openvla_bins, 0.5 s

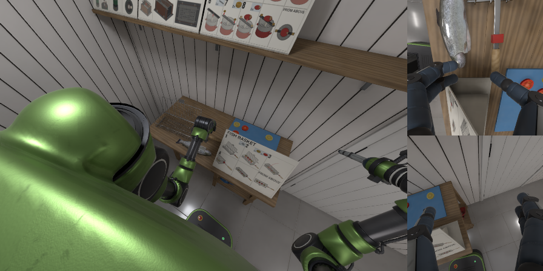R 614 113 519, 49 5 87, 68 60 -42, 126, tips 0 -75 146, 12 74 147, -12 74 147. L 32 2 918, -3 49 87, 57 -71 42, 49, tips 0 32 137, 12 -34 141, -12 -34 141. Base. Camera 1822, 0 -57 -82

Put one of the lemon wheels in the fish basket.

128 128 128 128 128 128 255 128 128 128 128 128 128 128 128 128 128 128 128 127 128 128 124 128 138 130 128 122 127 128 121 128 169 180 116
